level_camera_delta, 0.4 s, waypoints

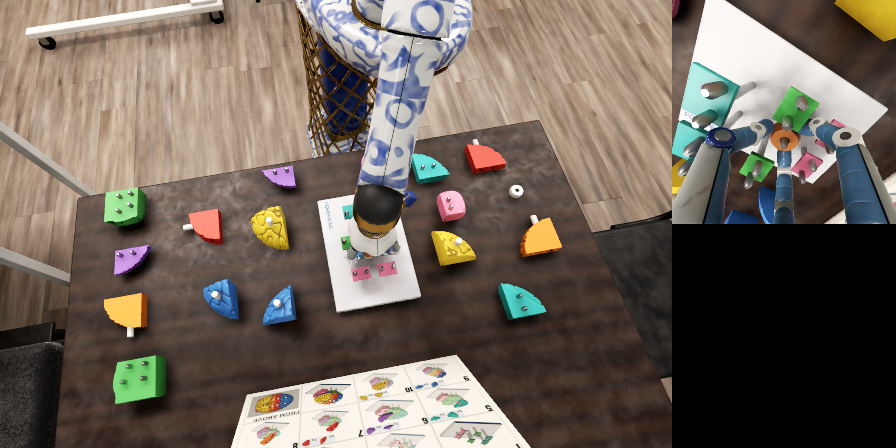R 44 758 263, -1 100 6, 17 6 -98, 31, tips 0 -22 147, 20 12 146, -21 13 147. Base. Camera 1566, -3 92 38, 100 3 0

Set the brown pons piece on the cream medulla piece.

R500505500501500500486t500502498i498498499m503498499 B500500500
